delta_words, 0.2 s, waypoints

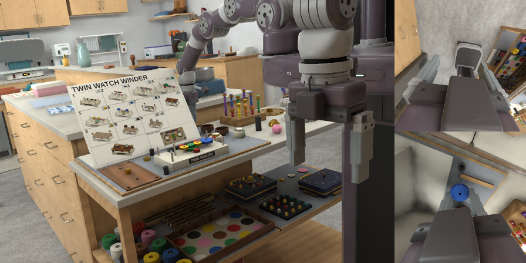R -66 347 1448, -3 100 -4, 42 5 90, 41. L 171 205 498, 0 100 0, -60 0 80, 94. Base. Camera 401, -3 26 96, 99 10 0

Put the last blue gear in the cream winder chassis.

R right 23 up 25 near 6 cw 11 close 10 L right 0 tipaway 0 B500500500
